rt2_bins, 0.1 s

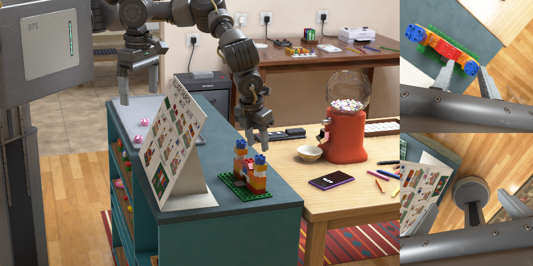R 456 -39 363, 0 0 -100, 0 -100 0, 110. L 642 284 158, 8 25 -97, 95 -30 0, 44. Base. Camera 1295 -1184 803, -47 81 -36, 86 51 2

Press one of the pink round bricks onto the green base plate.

0 128 128 128 128 128 128 0 114 139 128 128 128 128 152 128 128 128
